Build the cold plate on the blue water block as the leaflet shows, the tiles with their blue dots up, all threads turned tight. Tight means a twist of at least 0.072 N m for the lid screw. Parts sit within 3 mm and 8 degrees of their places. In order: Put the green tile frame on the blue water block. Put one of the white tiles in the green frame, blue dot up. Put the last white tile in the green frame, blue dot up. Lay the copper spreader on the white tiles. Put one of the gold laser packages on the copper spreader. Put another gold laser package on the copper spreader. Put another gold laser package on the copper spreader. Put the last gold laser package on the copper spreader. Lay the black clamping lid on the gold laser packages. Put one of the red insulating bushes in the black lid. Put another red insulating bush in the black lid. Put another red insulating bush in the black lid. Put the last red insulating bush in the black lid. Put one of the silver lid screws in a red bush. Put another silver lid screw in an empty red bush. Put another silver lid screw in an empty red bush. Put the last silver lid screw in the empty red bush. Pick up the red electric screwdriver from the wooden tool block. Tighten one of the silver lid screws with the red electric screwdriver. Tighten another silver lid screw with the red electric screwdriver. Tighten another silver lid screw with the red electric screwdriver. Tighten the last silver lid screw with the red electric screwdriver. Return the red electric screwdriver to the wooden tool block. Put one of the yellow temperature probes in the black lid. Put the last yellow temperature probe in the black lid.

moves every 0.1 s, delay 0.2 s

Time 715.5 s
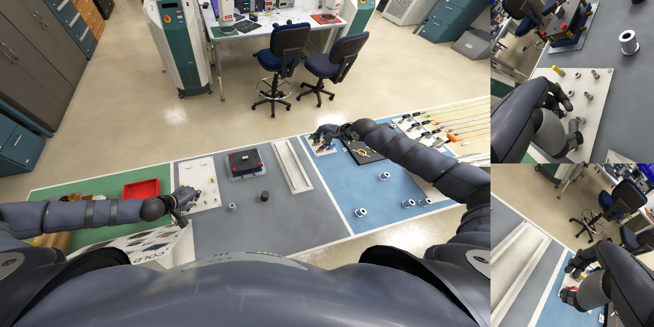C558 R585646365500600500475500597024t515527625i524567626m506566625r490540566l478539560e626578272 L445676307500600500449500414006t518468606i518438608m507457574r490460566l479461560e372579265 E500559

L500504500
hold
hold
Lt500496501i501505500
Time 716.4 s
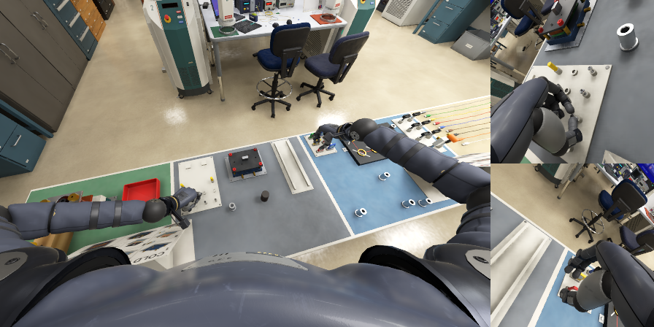C558 R585646365500600500475500597024t515527625i524567626m506566625r490540566l478539560e626578272 L445678307500600500449500414000t518464607i519443608m507457574r490460566l479461560e373580265 E500559

Lt500500499i500501498m500500498r500500498l500500498
Lm500500497r500500497
L500499500t500497499i500503499l500500497
L500498500m500500497r500500497
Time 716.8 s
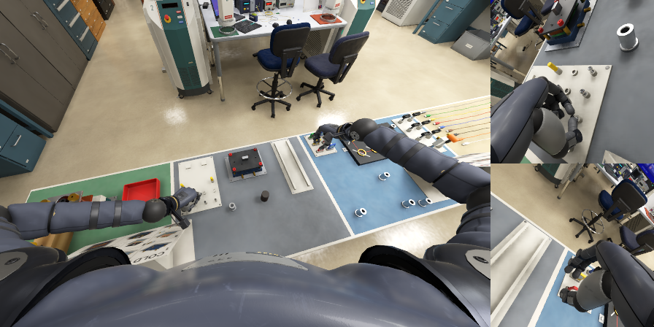C558 R585646365500600500475500597024t515527625i524567626m506566625r490540566l478539560e626578272 L445678307500600500449500414000t518465606i519445607m507456573r490460564l479461558e372580265 E500559

L500498500m500500497l500500498
L500497500r499499498l500499498
L500495500
L499492500
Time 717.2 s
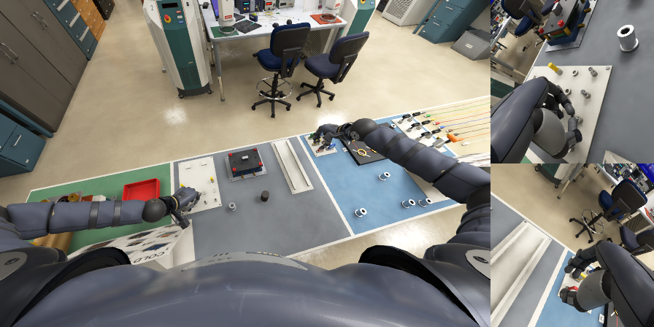C558 R585646365500600500475500597024t515527625i524567626m506566625r490540566l478539560e626578272 L445677307500600500449500414000t517465606i519445608m507456569r490460562l479460556e372580265 E500559

L500487499
L501473500500499500500
L505461503500498500500
L516461510500497500500e499487510
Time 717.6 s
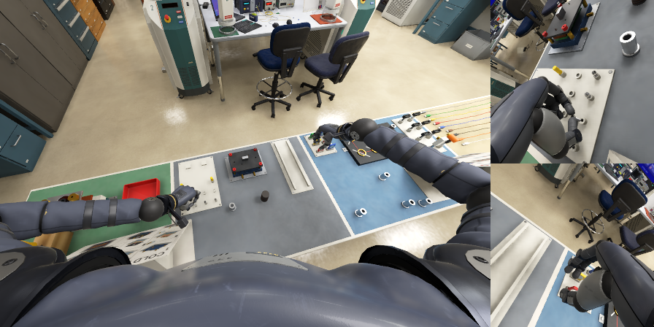C558 R585646365500600500475500597024t515527625i524567626m506566625r490540566l478539560e626578272 L445670307500600500450500414000t517465606i519445608m507456569r490459561l478459555e370576264 E500559

L529468518499496500500
L539481525499496500500
L545493529500496500500
L547499529500496500500
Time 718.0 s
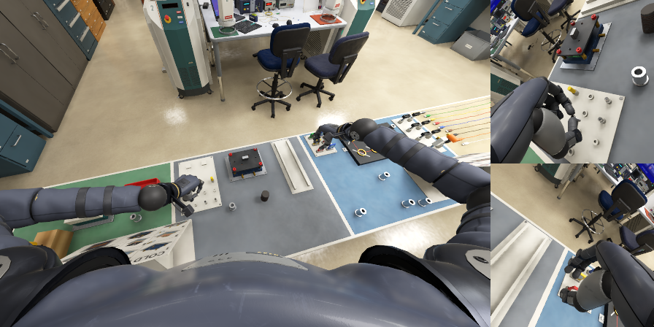C558 R585645365500600500475500597024t515527625i524567626m506566625r490540566l478539560e626578272 L456657314500600500454500411000t517465606i519445608m507456569r490459561l478459555e374575273 E500559

L547500529500495500500e540520542
L546499529501495500500e542516539
L546499529501495500500e544515534
L546500528500495500500e545514530
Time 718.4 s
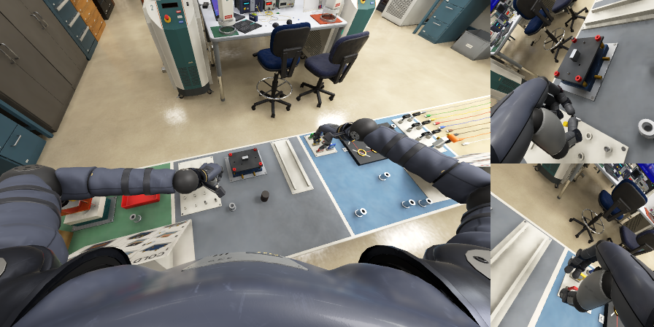C558 R585646365500600500476500597024t515527625i524567626m506566625r490540566l478539560e626578272 L477657327500600500461500408000t517465606i519445608m507456569r490459561l478459555e391584290 E500559

L545500528500495500500e546511527
L543500527501496500500
L540499525501496500500
L536499522500496500500
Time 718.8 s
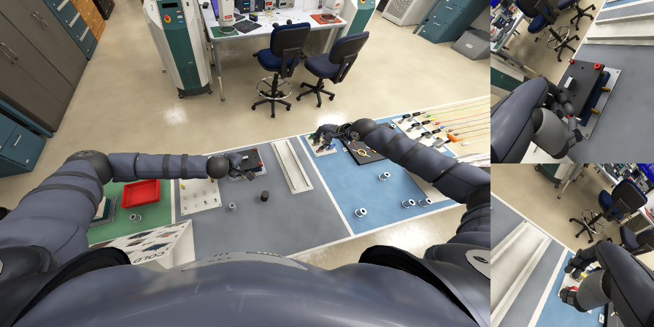C558 R585646365500600500475500597024t515527625i524567626m506566625r490540566l478539560e626578272 L497657339500600499467500405000t517465606i519445608m507456569r490459561l478459555e410589302 E500559

L533499520501497500500
L528501518501498500500e532500510
L525503516501498500500
L520505513
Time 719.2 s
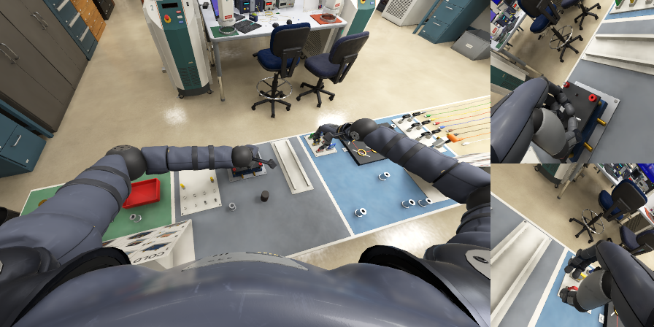C558 R585646365500600500475500597024t515527625i524567626m506566625r490540566l478539560e626578272 L511657348500600499472499404000t517465606i519445608m507456569r490459561l478459555e427591307 E500559

L516507509
L509509506
L503510502
L500506500
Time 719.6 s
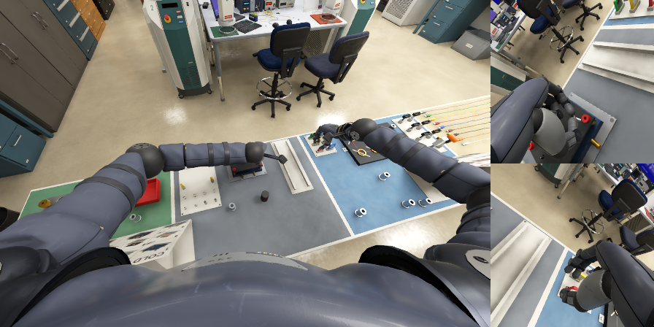C558 R585646365500600500475500597024t515527625i524567626m506566625r490540566l478539560e626578272 L519660352500600500473500404000t517465606i519445608m507456569r490459561l478459555e435592308 E500559

hold
hold
L501502500
L502503501
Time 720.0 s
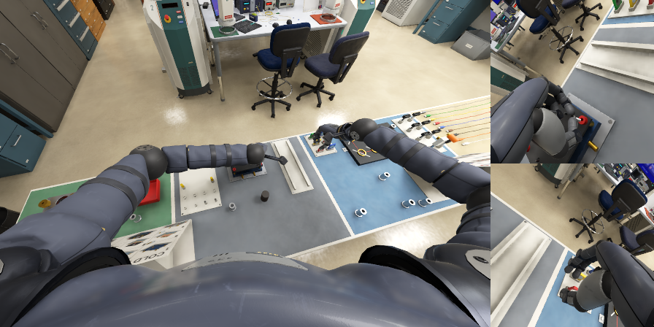C558 R585646365500600500475500597024t515527625i524567626m506566625r490540566l478539560e626578272 L519662353500600500473500404000t517465606i519445608m507456569r490459561l478459555e436593308 E500559

L501503500
L500503500
L499505500
L500505500
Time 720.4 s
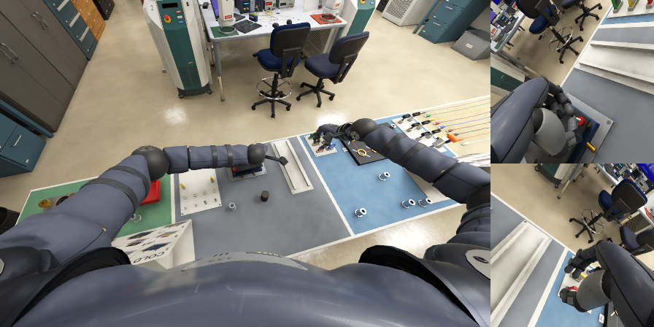C558 R585646365500600500475500597024t515527625i524567626m506566625r490540566l478539560e626578272 L519663353500600500473500404000t517465606i519445608m507456569r490459561l478459555e437594307 E500559

L500506499
L500506499
hold
L500501500
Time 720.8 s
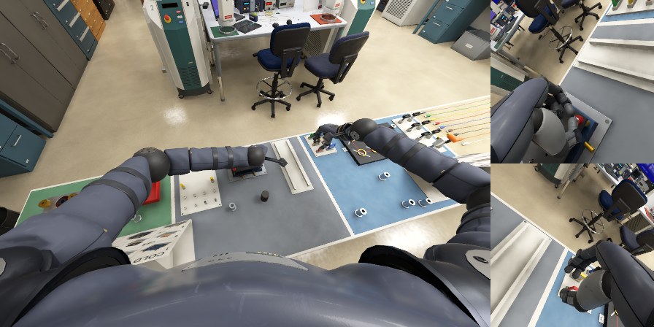C558 R585646365500600500475500597024t515527625i524567626m506566625r490540566l478539560e626578272 L519666352500600500473500404000t517465606i519445608m507456569r490459561l478459555e437595307 E500559

hold
hold
Lt500498500
L500499500t500499500i500501500
L500498500t500501500i500499500
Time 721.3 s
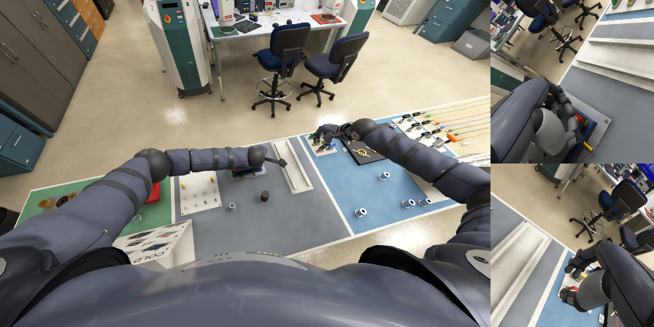C558 R585646365500600500475500597024t515527625i524567626m506566625r490540566l478539560e626578272 L519666353500600500473500404000t517465606i519445608m507456569r490459561l478459555e438595306 E500559

L500496500t500502500i500497500
L499490500t500504501i499496500
L497485498t500503500i499494500m500500502r500500502l500500501e493491505
L485490490t500501500i499495500m500501503l500500502
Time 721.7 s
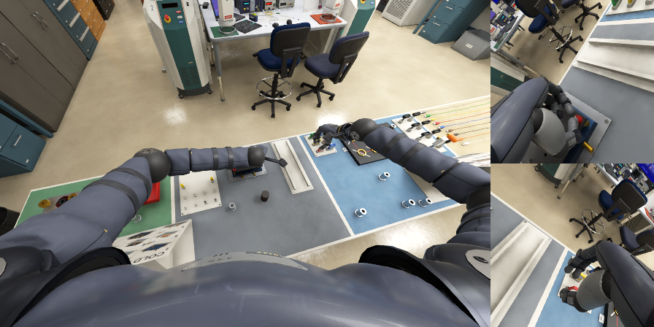C558 R585646365500600500475500597024t515527625i524567626m506566625r490540566l478539560e626578272 L519665352500600500473500404001t517466606i519444608m507456569r490459561l478459555e437594307 E500559

L472498481499502500500m500501503r500501503
L462503474499504500500m500500502r500500502l500500502
L458503471500505500500m500500502r500500502e454498487
L458504471500505500500r500500502e454495485
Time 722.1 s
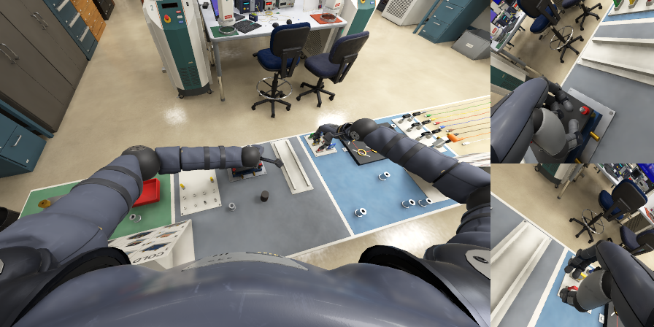C558 R584646365500600500475500597024t515527625i524567626m506566625r490540566l478539560e626578272 L511661347500600500471500404005t517468607i518438608m507457572r490460563l478460557e424593305 E500559

L459503472500505500500m500499502e456494482
L459504471499506500500l501501501e457493479
L459504471499506500500e458491477
L459504471500506500500e460489475
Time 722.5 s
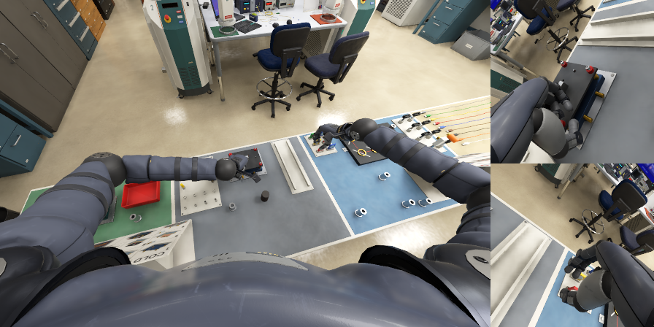C558 R585646365500600500475500597024t515527625i524567626m506566625r490540566l478539560e626578272 L493663334500600501464501407005t517468607i518438608m507457574r490460565l478460558e404590297 E500559

L459503472500506500500l500501501
L461503473499505500500
L463503475499504500500
L467504478500504500500
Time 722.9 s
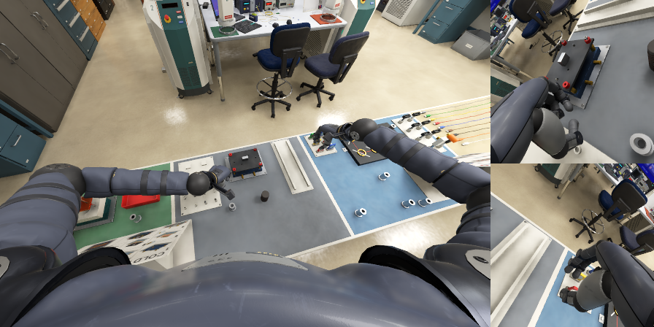C558 R585646365500600500475500597024t515527625i524567626m506566625r490540566l478539560e626578272 L475664322500600500455500410006t517468607i518438608m507456574r490460566l478461559e387586285 E500559

L472505480500504500500
L476506483l501500500
L481508487499502500500e489492487
L488511492e495497494
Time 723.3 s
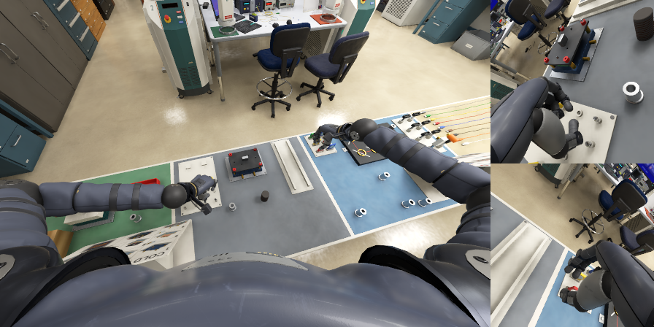C558 R585646365500600500475500597024t515527625i524567626m506566625r490540566l478539560e626578272 L461666313500600500450500413006t517468607i518438608m507456574r490460566l478461560e377581274 E500559

L494512497
L498508498
hold
hold
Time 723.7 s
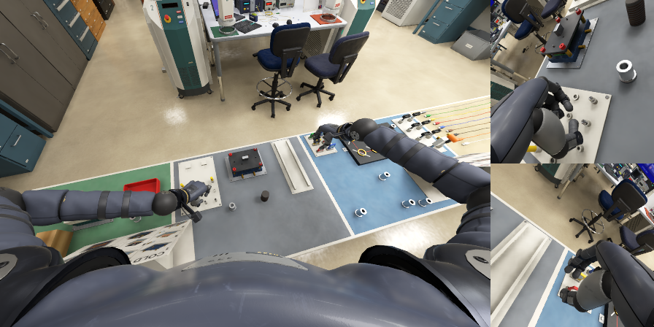C558 R585645365500600500475500597024t515527625i524567626m506566625r490540566l478539560e626578272 L456670309500600500449500414006t517468607i518438608m507456574r490460566l479461559e376581272 E500559

L500506500
L500513501
L501515501
L500513500
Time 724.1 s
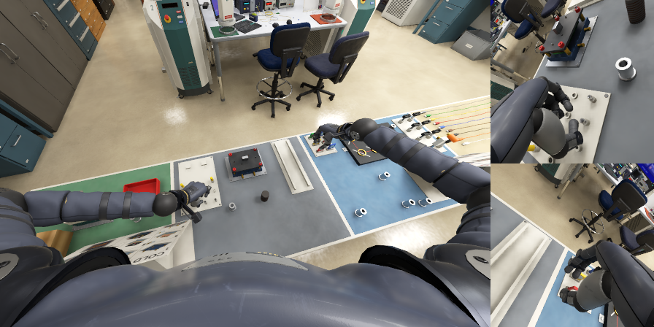C558 R585645365500600500475500597024t515527625i524567626m506566625r490540566l478539560e626578272 L456672309500600499449500414006t517468607i518438608m507456574r490460566l479461559e377582272 E500559

L500510499
L500508500501500500500
hold
hold
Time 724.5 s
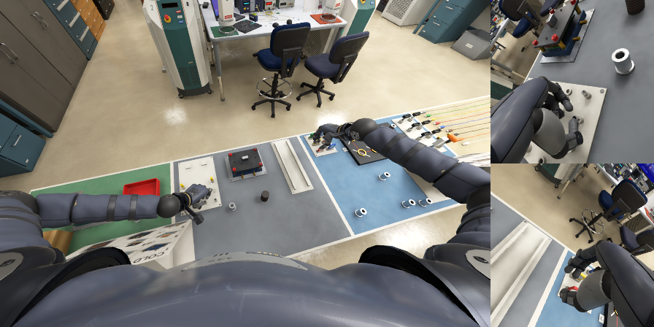C558 R585645365500600500475500597024t515527625i524567626m506566625r490540566l478539560e626578272 L456678309500600500449500414006t517468607i518438608m507456574r490460566l479461559e378585272 E500559

hold
hold
Lt500495500i501505500
hold
Li501505500
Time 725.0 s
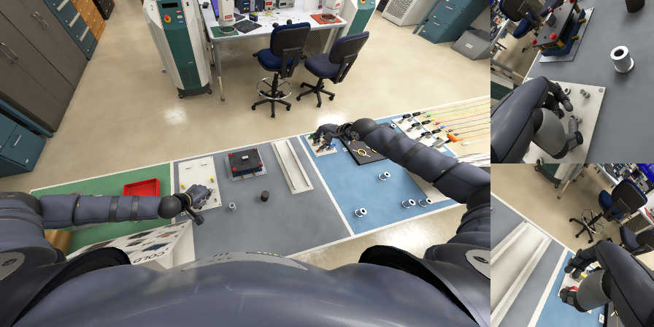C558 R585645365500600500475500597024t515527625i524567626m506566625r490540566l478539560e626578272 L456678310500600500449500414005t517467607i518439608m507456574r490460566l479461559e378585272 E500559

Li500505500
Lt500503499i500501499
Lt500501498i500502498m500500498r500500499l500500499
Lm500500497r500500497l500500498
